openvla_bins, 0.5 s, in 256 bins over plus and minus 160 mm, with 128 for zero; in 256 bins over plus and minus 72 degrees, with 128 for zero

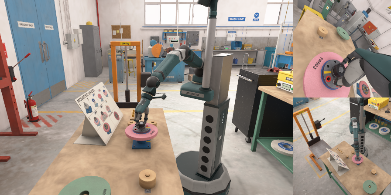R -28 143 1011, -3 95 32, -61 24 -76, 31, tips 15 15 125, 15 79 125, 7 44 74. Base. Camera 572, 0 -95 -31

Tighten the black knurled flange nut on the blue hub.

130 129 128 145 60 157 84 128 128 128 128 128 128 128 128 128 128 128 128
